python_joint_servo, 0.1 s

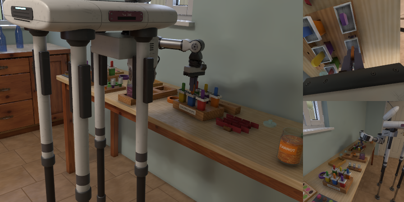R joints -65 104 76 133 71 91 28, 575 -24 1002, -1 1 -100, -99 13 1, 6. Torso joints 638. Base. Camera -589 -966 1407, 65 70 -31, 74 -67 4
arm.servo_j([-1.130, 1.812, 1.334, 2.314, 1.232, 1.587, 0.483])
arm.gripper.move(0.006)
torso.move(0.638)
base.move(0.000, 0.000, 0.000)

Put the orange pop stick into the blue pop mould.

arm.servo_j([-1.128, 1.800, 1.364, 2.323, 1.261, 1.572, 0.478])
arm.gripper.move(0.022)
